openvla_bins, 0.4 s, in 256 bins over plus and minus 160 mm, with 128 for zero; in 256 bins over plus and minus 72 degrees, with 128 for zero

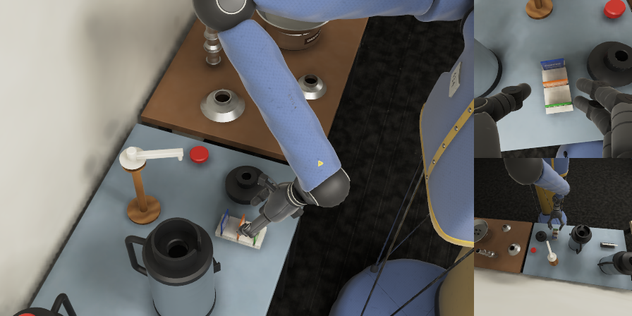R 39 147 1632, -53 35 78, 49 -62 61, 66, tips 0 -45 177, 15 44 178, -15 44 178. Base. Camera 1500, 0 -60 -80

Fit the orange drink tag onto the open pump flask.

125 132 135 128 128 128 111 128 128 128 128 128 128 128 128 128 128 128 128
